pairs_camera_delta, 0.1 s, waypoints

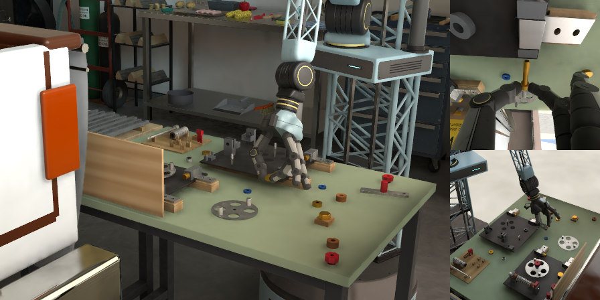R 120 64 1770, -26 96 -8, 85 19 -50, 9, tips 0 -18 175, 30 102 174, 0 14 177, -30 95 176. Base. Camera 674, 2 -95 -32

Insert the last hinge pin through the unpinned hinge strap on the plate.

position x=+2 y=+4 z=+3 rotation rx=+0.0 ry=-0.1 rz=-0.1 grip=-9 thumb thumb_x=+0 thumb_y=+26 thumb_z=-13 index index_x=+0 index_y=+6 index_z=-4 middle middle_x=+0 middle_y=-39 middle_z=-23 ring ring_x=+0 ring_y=+0 ring_z=+0 | base forward=+0 left=+0 turn_left=+0.0
